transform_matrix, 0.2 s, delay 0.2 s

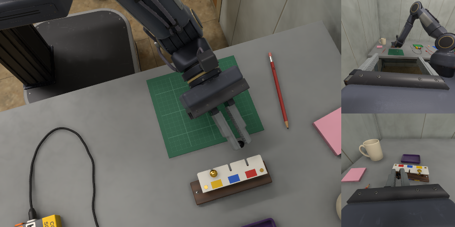R 431 -621 75, 30 -90 -32, -95 -32 2, 13. L 369 49 253, 2 -100 -7, -100 -2 0, 110. Camera 312 -756 652, 1 34 -94, 98 -19 -6
right matrix: 0.118 -0.946 0.302 0.431 -0.299 -0.324 -0.897 -0.621 0.947 0.015 -0.322 0.075; gripper: 0.013
left matrix: -0.003 -1.000 0.019 0.369 -0.071 -0.019 -0.997 0.049 0.997 -0.004 -0.071 0.253; gripper: 0.110

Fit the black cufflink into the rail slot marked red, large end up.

right matrix: 0.084 -0.937 0.339 0.435 -0.240 -0.349 -0.906 -0.634 0.967 -0.006 -0.254 0.068; gripper: 0.010
left matrix: -0.004 -1.000 0.019 0.369 -0.070 -0.018 -0.997 0.049 0.998 -0.005 -0.070 0.253
